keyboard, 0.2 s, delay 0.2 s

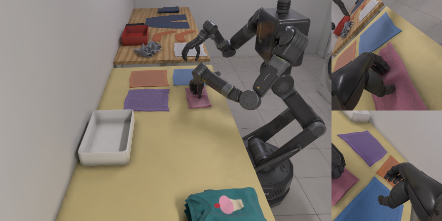R 143 651 1641, -8 100 -1, -97 -8 -21, 49, tips 15 14 124, 21 79 125, 4 79 125, -13 80 122, -28 82 109. L 179 803 1457, 0 100 1, 3 1 -100, 44, tips 15 -15 125, 21 -74 125, 4 -74 125, -12 -74 121, -28 -76 109. Base. Camera 823, -1 53 85, 100 3 0

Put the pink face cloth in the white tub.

L> x13 thumb 0 -3 0 index 0 4 0 middle 0 3 0 ring 0 3 0 little 0 3 0
